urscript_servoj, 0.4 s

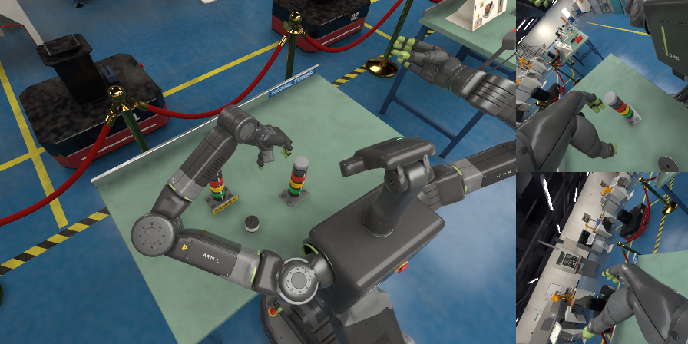R joints 50 116 27 132 -83 66 -21, 292 -267 563, 80 59 7, 59 -76 -26, 96, tips 15 -12 123, 21 106 124, 4 106 125, -13 107 122, -28 104 102. L joints 109 43 -68 112 122 -78 -11, 337 68 294, 0 0 -100, -2 100 0, 70, tips 15 -4 125, 24 -89 126, 7 -90 126, -10 -40 66, -21 -39 59. Torso joints 254. Base. Camera -59 383 970, 47 -31 -83, -54 -84 1
servoj([0.8676, 2.0248, 0.4716, 2.3006, -1.4547, 1.1433, -0.3612]) # right
rq_move(0) # right
set_thumb([0.015, -0.012, 0.123]) # right
set_index([0.021, 0.106, 0.124]) # right
set_middle([0.004, 0.106, 0.125]) # right
set_ring([-0.013, 0.107, 0.122]) # right
set_little([-0.028, 0.104, 0.102]) # right
servoj([1.9088, 0.7524, -1.1797, 1.9627, 2.1285, -1.3688, -0.1900]) # left
rq_move(69) # left
set_thumb([0.015, -0.004, 0.125]) # left
set_index([0.024, -0.089, 0.126]) # left
set_middle([0.007, -0.090, 0.126]) # left
set_ring([-0.010, -0.040, 0.066]) # left
set_little([-0.021, -0.039, 0.059]) # left
set_torso([0.254])
set_base([0.000, 0.000, 0.0000])

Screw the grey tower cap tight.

servoj([0.8667, 2.0289, 0.4750, 2.2951, -1.4504, 1.1431, -0.3640]) # right
servoj([1.9379, 0.7891, -1.2020, 1.9720, 2.1372, -1.3629, -0.1759]) # left
rq_move(68) # left
set_torso([0.252])
set_base([0.000, 0.000, 0.0001])
